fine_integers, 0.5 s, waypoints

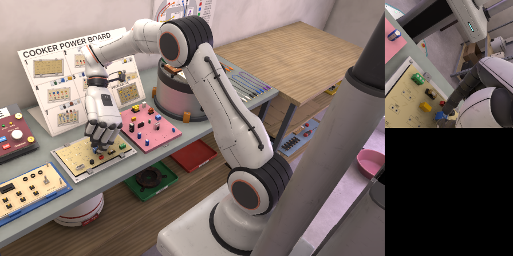R 571 117 36, 2 39 -92, -100 7 1, 1, tips 21 50 176, 23 81 178, 10 64 89, -15 60 80, -31 59 72. Base. Camera -111 488 780, 49 -60 -64, -69 -71 15
57125,11683,3647,-19332,20674,3982,109,2147,5031,17627,2258,8123,17804,965,6417,8933,-1456,6016,7987,-3119,5933,7219,0,0,0

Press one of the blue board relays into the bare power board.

57099,11675,3316,-19330,20682,3974,0,2250,6542,17160,2507,6630,17290,959,6425,8936,-1483,5974,8013,-3043,5884,7242,0,-1,1
